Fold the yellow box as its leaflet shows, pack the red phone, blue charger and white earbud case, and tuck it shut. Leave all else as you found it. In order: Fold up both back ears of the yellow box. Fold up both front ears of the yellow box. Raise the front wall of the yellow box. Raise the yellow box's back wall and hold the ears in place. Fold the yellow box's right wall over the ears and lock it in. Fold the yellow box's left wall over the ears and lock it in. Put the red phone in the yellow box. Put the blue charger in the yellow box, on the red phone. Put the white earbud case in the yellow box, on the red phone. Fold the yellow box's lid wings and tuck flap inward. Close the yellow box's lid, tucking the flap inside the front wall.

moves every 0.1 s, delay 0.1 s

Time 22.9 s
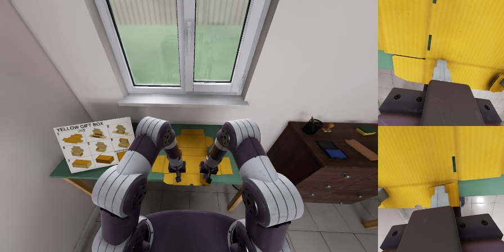C544 R523695337485599500599515497000e536573313 L485696339505600500600495498000e473573315

R499504499 L480487497500500501500
L462492496500500502500
L453496496500500502500
L453497495500500503500
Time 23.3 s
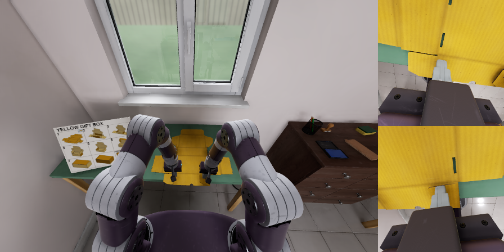C544 R523695337485599501599515497000e536573313 L474692338504600500600496498000e464569314

L459504495500500503500
L467511496500501503500
L480513498
L494512499
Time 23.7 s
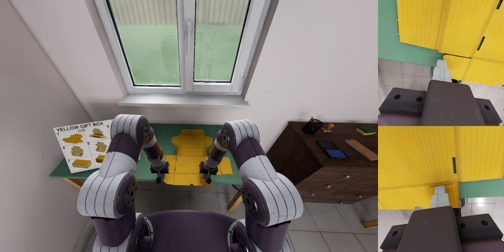C544 R523695337485599500599515497000e537573313 L458696336501600500600499497000e456571316

L505507499
L510500499
L508496500
L505492500
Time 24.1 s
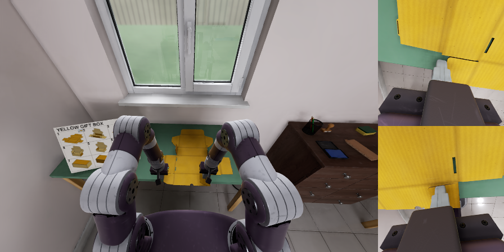C544 R523695337485599501599515497000e537573313 L459697336499600500600501497000e458572317

R499504499500500501500 L506487500
L509485500
L512483500500500497500
L515483500500500495500
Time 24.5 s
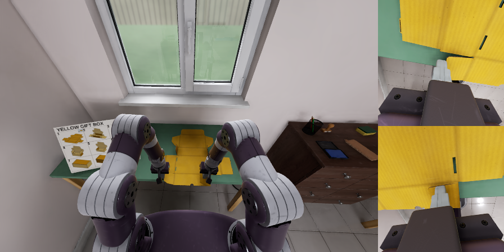C544 R524695337485599501599515497000e537573313 L461691336499600500600501497000e459567313

L519486500500500494500
L523490501500500494500
L527495504500500494500
L530501508500500494500
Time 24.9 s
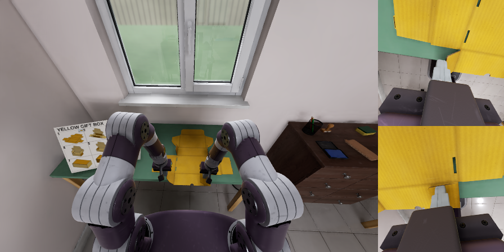C544 R523696337485599501599515497000e537573314 L468685336506600500600494497000e461564310

L529502506500500494500
L526504502500500494500
L523508500
L521513500500500497500
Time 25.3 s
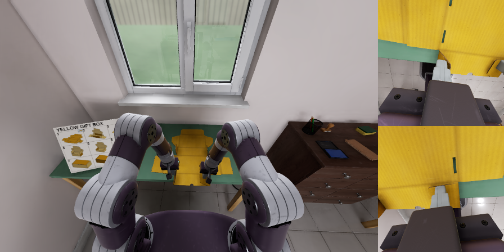C544 R523695337484599501599516497000e537573313 L480687338513599499599487497000e466567311

L516515500
L509514500
L505511499
R499502499 L502508500501500499500
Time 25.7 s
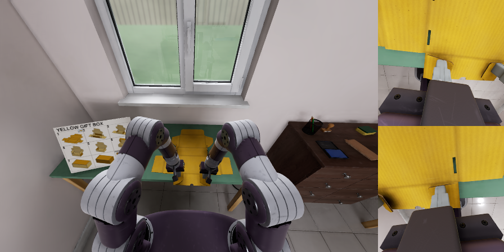C544 R523695337484599501599516497000e537573313 L486693337515599499599485497000e469572313

R501493499 L500506500
R504482499 L500503500
R511477499500500499500 L498492499
R517479499500500498500 L495482499
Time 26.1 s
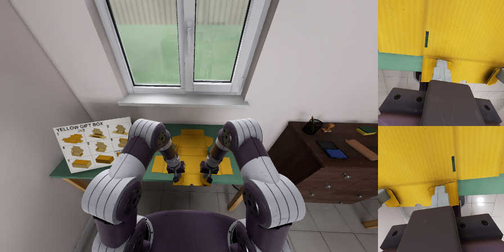C544 R524690336484599501599516497000e539568310 L486695337515599500599485497000e469573312

R520485499500500497500 L489478500500500501500
R521489498500500496500 L483480499500500502500
R518486499500500496500 L480485499500500503500
R513480499500497497540 L480490501500501504500
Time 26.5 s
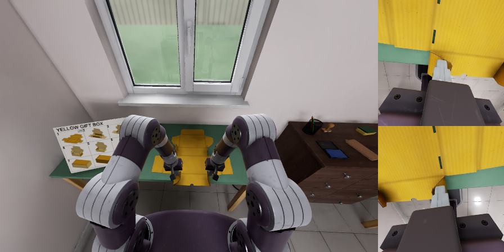C544 R533684336488599501599512497000e543562307 L480686337514599500599486497000e464565309

R502483496503485495540e496485491 L484495509500506504500e496496500
R491489494507471492540 L490498516501513502500
R485492494509465491532 L496501520502524501500
R484494493509464490500 L502502521504534501540
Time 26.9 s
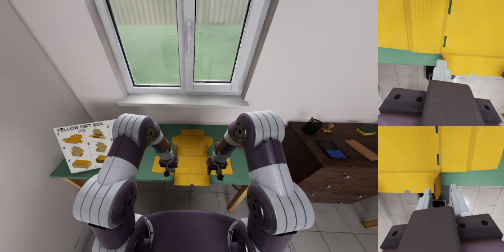C544 R532678335496600506596502527055e539557302 L475685343510599499598490483000e462567311

R485498492508465490500 L508502518504537501540e507507513
R485502492508465491500e492501490 L513502515504537501540e509506513
R487507493509464491500 L515503515504538501540
R488512493509464491500 L515505515504538500540
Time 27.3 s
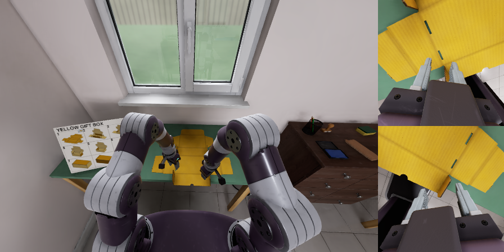C544 R525678332503598518567484572060e533558294 L479686351509600499573493432055e466570316

R490513493509464490500 L514507514504538500500
R490513493509466491500 L512510514504537501500
R490514493507471493500 L510514513504537501500
R490514493505477494500 L508516511504534500500
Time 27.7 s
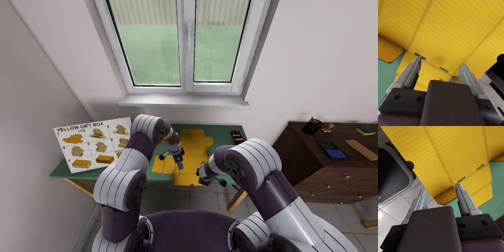C544 R521685329503594534519466592060e534569282 L484690357507600499523497403080e470577321

R490514492503487497500e494513498 L504514506503521500500
R490516492e490512504 L501511501
R494521499 L500510499
R499523507e495522511 L500508499e500504502
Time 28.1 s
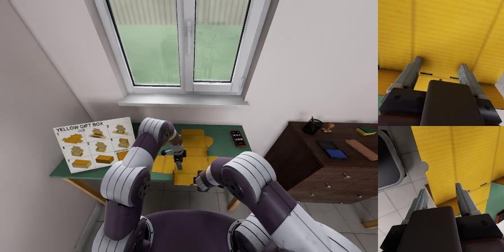C544 R516691327501593537502463593060e531575283 L486695360507600500497500400080e471581322

R501515506e497514509 L500507499e501503506
R500505502e499505503 Le501503505
R500500500
hold
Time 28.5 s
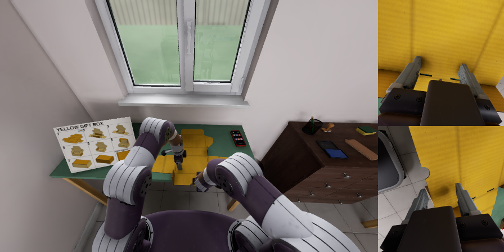C544 R516697329501593537502463593060e530579286 L486696360506600500497500400080e471581324

hold
hold
R501499506
R502498511500500499500
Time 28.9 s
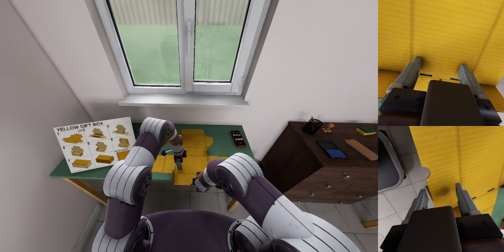C544 R517697330501593537503463593060e530579286 L486696360506600500497500400080e471581324

R501492509498500497500
R500486505496502495500
R499483507494503493500 L500507499
R499483509492503491500
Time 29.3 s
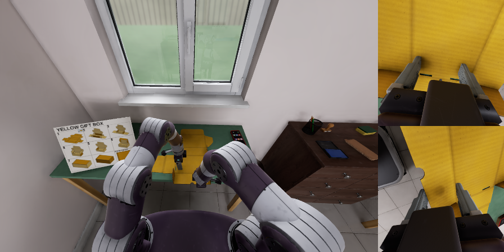C544 R517692333508595531502469595060e524572295 L486696361506600500498500400080e471581324

R499484511491503491500
R499485513490502492500
R499487515487502495500
R500490515485501499500
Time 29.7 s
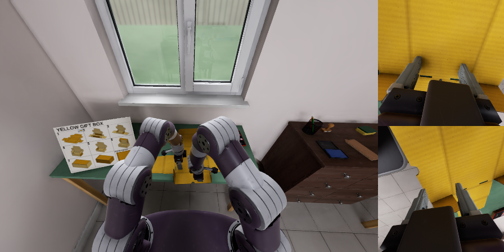C544 R517686337520597514502485599060e518565308 L486696361506600500498500400080e471581324

R500492511487500501500
R499496503491500501500
R499498499495500501500
R500499499498500500500
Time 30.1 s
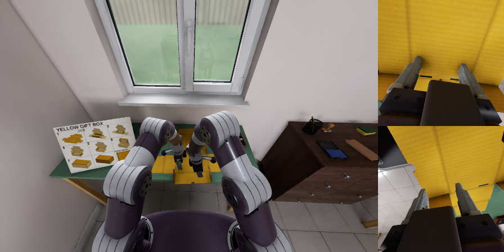C544 R517684340519598500502499600060e520565311 L486696360506600500498500400080e471581324

hold
R499500499500500500460
R499499500500500500460
R500499500500500500460
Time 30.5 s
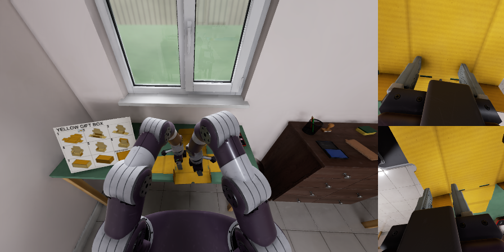C544 R517684340519598499502500600019e520566312 L486696361506600500498500400080e471581324

R501499500500500500481
R500500499
R500503499
R500507499
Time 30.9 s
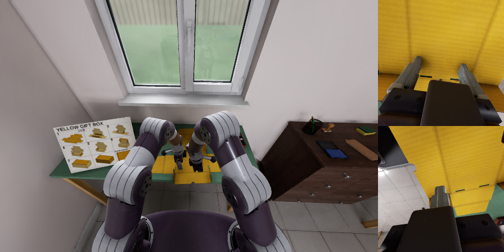C544 R517684340519598499502500600000e520566312 L486696361506600500498500400080e471581324

R500506500 L500499497
L500489498
L500485509
L500489523500500501500
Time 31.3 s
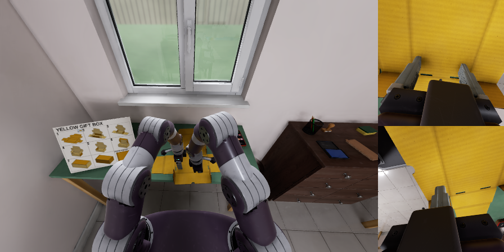C544 R517686340519598499502500600000e520567312 L486693361507600500498500400080e471579322

L500495531500500502500
L500497533500500502500
L499496533501500502500
L497496532501500502500
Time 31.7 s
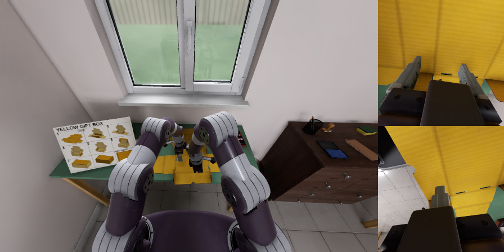C544 R517686340519598499502500600000e520567312 L486691376503600499497499400080e471585327

L488497524501499502500
L476498513501499503500
L479498505501500502500
L491499500
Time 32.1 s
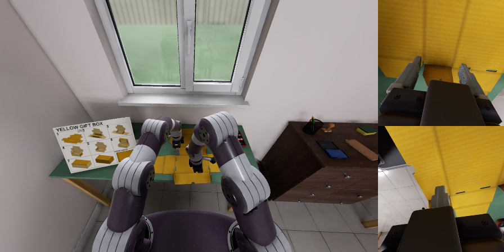C544 R517686340519598499502500600000e520567312 L479690383500600500498500400080e467589330

hold
hold
hold
hold
hold
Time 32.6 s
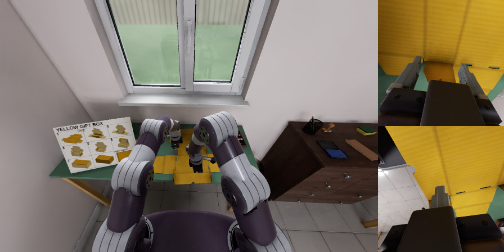C544 R517686340519598499502500600000e520567312 L478690383500600500498500400080e467588330

R500499498
hold
R501499499
hold
hold
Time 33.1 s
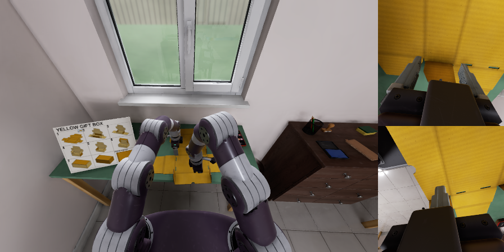C544 R517686339519598499502500600000e520567312 L478690383500600500498500400080e467588330

R501502493508499499540 L512500491500499499500
R501505487515498499540 L522501481500497498500
R499505483517497500540 L518502470500497497500
R498504481517497500523 L509505461500497497500
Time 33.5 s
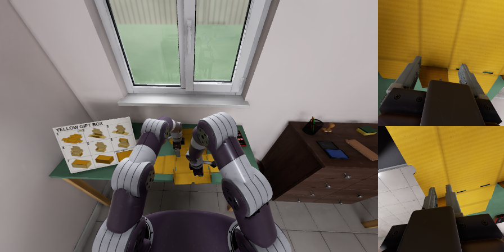C544 R518687336520597514500486599046e517566306 L484691377502600500501500400080e470585327

R498504482517498500500 L504506458500497497500
R499506484516498500500 L502506460500497497500
R502510492509499500500e502516482 L501507475e500494495
R503514501 L501509491
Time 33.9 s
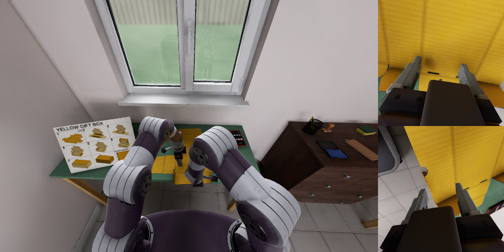C544 R517690330519591537496463593060e516571296 L486694361506600501505501400080e471579323

R504515506500500500500 L501511499
R504514505 L500509500
R503508502 L500508499
hold
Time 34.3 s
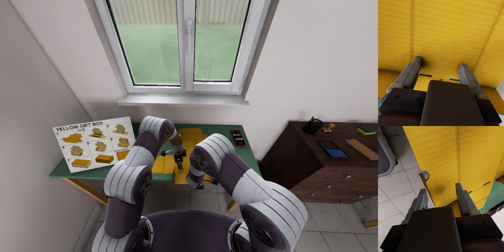C544 R518695332519591537496463593060e516576298 L486696361506600500505500400081e471580324

R500500500
hold
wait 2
R500499501
hold
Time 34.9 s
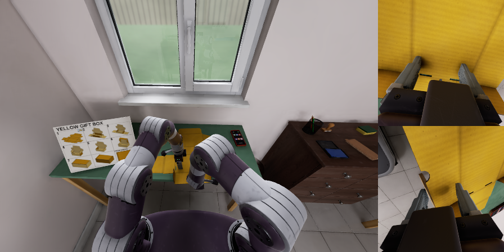C544 R518696332519591538496463593060e516576298 L486695361506600500505500400081e471580324

R500500501
hold
hold
hold
R499499505
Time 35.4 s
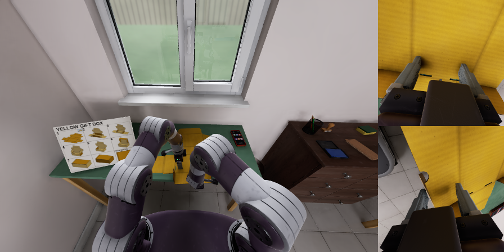C544 R518696333519591537496463593060e516576299 L486695361506600500505500400081e471580324

R499498510
R500493509499500500500
R500488506498500500500
R499485507496500500500
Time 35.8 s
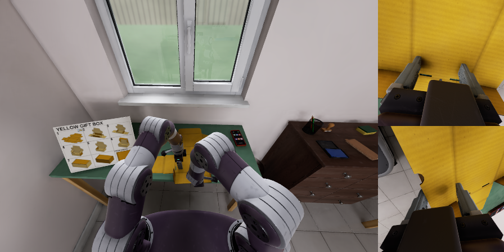C544 R518694335519591536496464593061e517573301 L486695361506600500505500400081e471580324

R499485509495500500500 L500508499
R499485511493500500500
R499486512492500500500
R499489513492500500500
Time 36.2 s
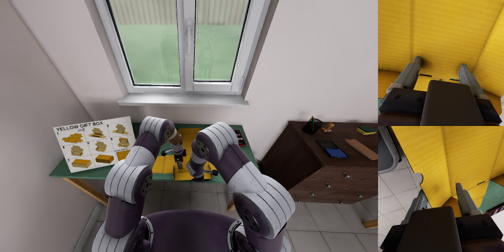C544 R518687338520594526495474596061e518566306 L486695361506600500506500400080e471580325

R499491513492500500500
R499492514490500499500
R498493514488500500500
R498496507489500502500
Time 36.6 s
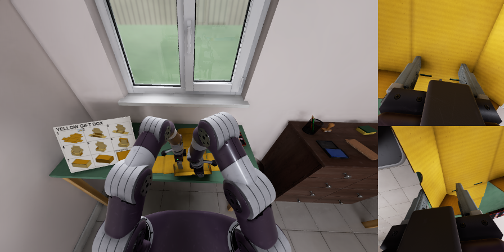C544 R518684343521597512495489599061e520565311 L486695361506600500506500400080e471580324

R498498501491500504500
R499499500495500503500
hold
hold
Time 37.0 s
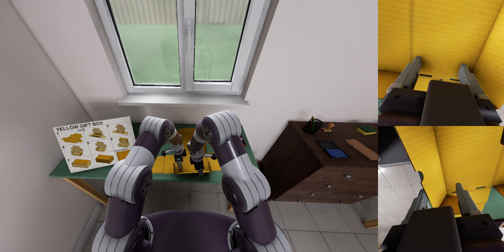C544 R518683343518598500495501600060e521566313 L486695361506600500506500400080e471580324

R500499501501500500460
R500499501501500500460
R499499501500500500460
R499501502500500500475
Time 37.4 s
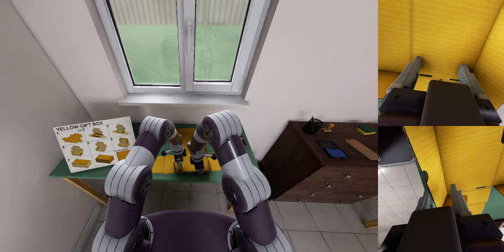C544 R518683343517598501495500600016e522565313 L486695361506600500506500400080e471580325

hold
hold
R500501498499501500500
R500504498
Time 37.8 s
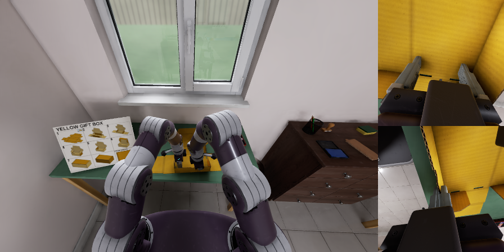C544 R517683344517598502494499600003e521565313 L486695361506600500505500400080e471580324

R500507498
R500508497
hold
hold
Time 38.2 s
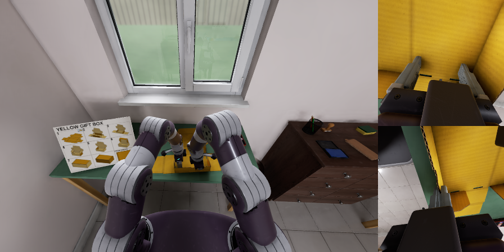C544 R517683344517598503494498600003e521565313 L486696361506600500505500400080e471580325

L500496498
L500486502
L499484520
L497490536500500502500
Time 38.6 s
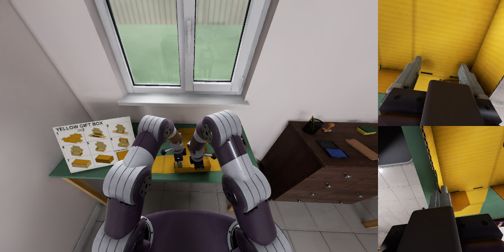C544 R517683344517598503494498600003e521565313 L485691364506600501505500400080e470578324

L496495544500500503500
L494496543500500503500
L482497532500500503500
L471498519501500503500
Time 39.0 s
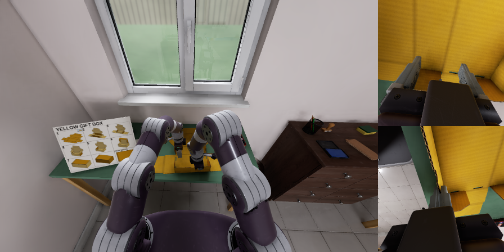C544 R517683344517598502494499600003e521565312 L481690381501600499505499400080e468587330

L478499508
L492500502
hold
hold
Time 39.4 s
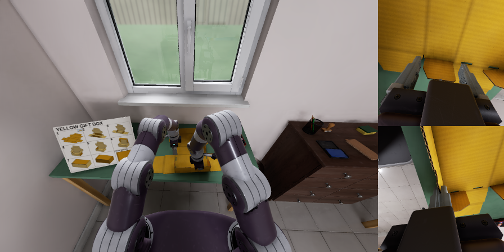C544 R517683344517598502494499600003e521565312 L476690384500600500505500400080e466588331

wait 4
L500500500
hold
hold
hold
R502508499498500500500 L500502492500499500500
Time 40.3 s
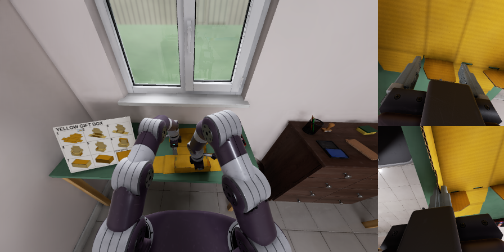C544 R517683344517598502494499600003e521565312 L476690384500600500505500400080e466588331

R503508500 L500503485500498500500
R503508499499500500500 L500499488
R503508499500501500500 L501495492
L501492492
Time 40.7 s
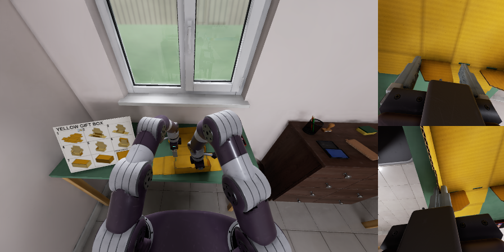C544 R518683344517599502492500600003e522565313 L476689380500600502507502400081e466584329

L502492491
L502491490
L502491489
L502491488
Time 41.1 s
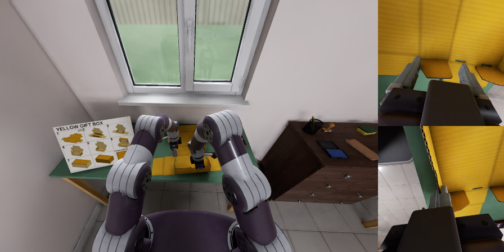C544 R518683344517599501491500600003e522565313 L477685377500600502506502400082e466580327

L502492486
L502492484497500500500
L502493482
L502494481496500500500
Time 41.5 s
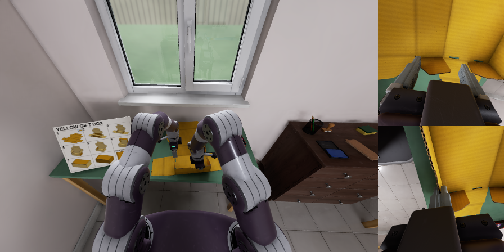C544 R518683344517599501491500600003e522565313 L477680373500600502506502400082e467574323

L502496481495500500500
L502499480495499500500
L502501479495499500500
L501504478494500500500
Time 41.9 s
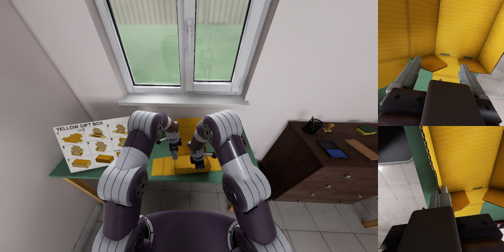C544 R518683344517599502491500600003e522565313 L478677367500600500506500400081e467570320

L501507479
L501510481
L500512484
L500513488498500499500
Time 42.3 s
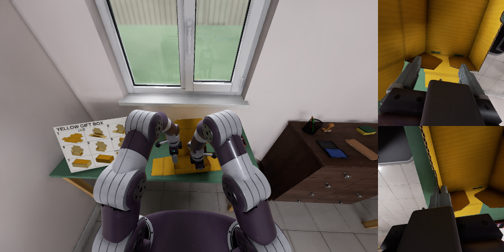C544 R518683345517599502491499600003e522566314 L478677361500600499506499400080e467568318

L500514493500500499500
L500513496499499500500
hold
hold
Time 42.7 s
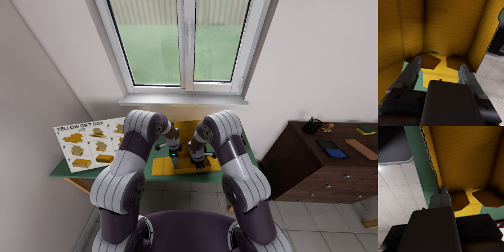C544 R518683345517599502491499600003e522566314 L478678360499600505507505400080e467567316

hold
R502504500
R502501500499503500533
hold
hold
